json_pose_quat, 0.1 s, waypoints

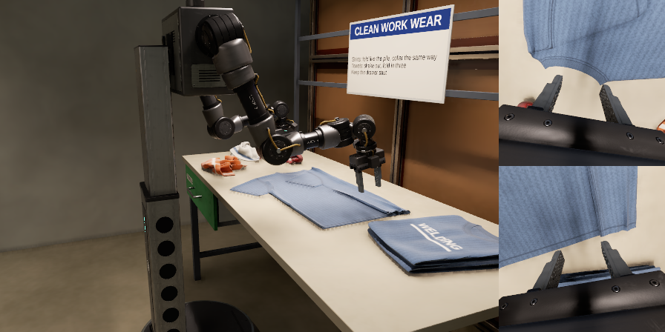R 546 -364 936, 18 0 -98, 98 1 18, 59. L 533 264 935, 17 0 -99, -99 -1 -17, 60. Base. Camera -286 -1445 1340, 33 91 -24, 94 -35 -1
{"right": {"position": [0.546, -0.364, 0.936], "rotation": [0.063, 0.701, 0.708, 0.062], "gripper": 0.059}, "left": {"position": [0.533, 0.264, 0.935], "rotation": [0.058, -0.707, 0.702, -0.059], "gripper": 0.060}, "base": [0.000, 0.000, 0.000]}

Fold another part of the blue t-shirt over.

{"right": {"position": [0.464, -0.345, 0.946], "rotation": [0.049, 0.702, 0.709, 0.050]}, "left": {"position": [0.445, 0.269, 0.949], "rotation": [0.075, -0.706, 0.701, -0.071]}, "base": [0.001, 0.000, 0.000]}
